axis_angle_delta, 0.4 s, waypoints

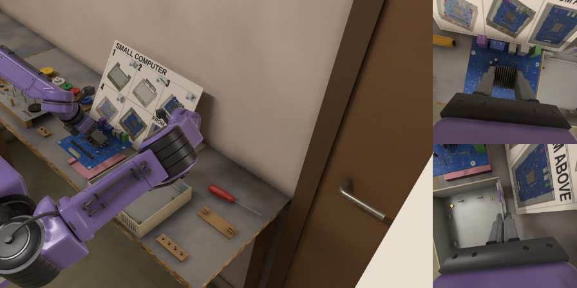R 584 -21 90, 0 42 -91, 100 0 0, 6. L 497 186 110, 50 0 -87, -1 -100 0, 43. Base. Camera -56 -701 974, 60 45 -66, 65 -75 8

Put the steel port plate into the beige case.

right position: -0.1 -0.1 -1.2; gripper: 0.0
left position: 0.0 0.0 0.1; rotation: -0.34 -0.82 0.46 0.1; gripper: 3.3
base: 0.0 0.0 0.0
